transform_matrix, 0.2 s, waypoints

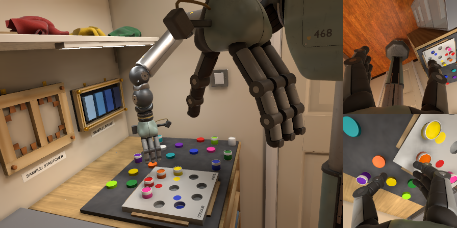R 305 -583 961, -1 1 -100, 35 94 0, 58, tips 0 -38 145, 23 37 147, 0 37 147, -23 37 147. L 485 -24 1264, 0 0 -100, 0 -100 0, 126, tips 0 76 145, 23 -74 147, 0 -74 147, -23 -74 147. Base. Camera 724 174 1357, -56 -79 -27, -80 60 -9
right matrix: -0.938 0.346 -0.005 0.305 0.346 0.938 0.006 -0.583 0.007 0.004 -1.000 0.961; gripper: 0.058; thumb: 0.000 -0.038 0.145; index: 0.023 0.037 0.147; middle: 0.000 0.037 0.147; ring: -0.023 0.037 0.147
left matrix: 1.000 0.000 -0.001 0.485 0.000 -1.000 0.002 -0.024 -0.001 -0.002 -1.000 1.264; gripper: 0.126; thumb: 0.000 0.076 0.145; index: 0.023 -0.074 0.147; middle: 0.000 -0.074 0.147; ring: -0.023 -0.074 0.147
base: 0.000 0.000 0.000

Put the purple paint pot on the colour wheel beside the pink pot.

right matrix: -0.805 0.594 -0.002 0.300 0.594 0.805 0.004 -0.665 0.004 0.002 -1.000 0.956; thumb: 0.000 -0.039 0.145; middle: 0.000 0.038 0.147
left matrix: 1.000 0.000 -0.001 0.485 0.000 -1.000 0.001 -0.024 -0.001 -0.001 -1.000 1.264
